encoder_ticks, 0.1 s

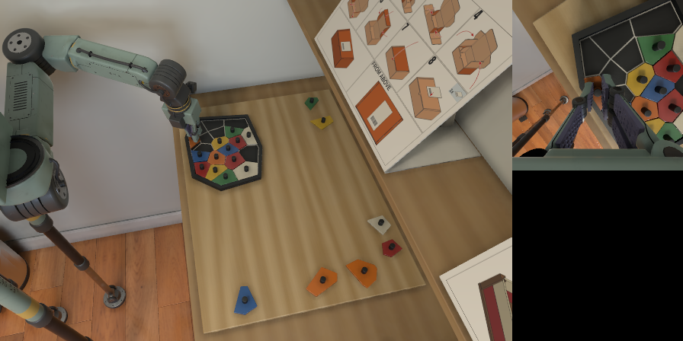R joints -90 106 81 128 -95 -88 87, 598 194 55, 14 19 -97, 81 -59 1, 12. Torso joints 596. Base. Camera 542 -578 859, 19 58 -80, 95 -31 0
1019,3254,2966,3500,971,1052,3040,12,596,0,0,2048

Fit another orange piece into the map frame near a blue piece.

1020,3251,2970,3502,976,1054,3038,8,596,0,0,2048
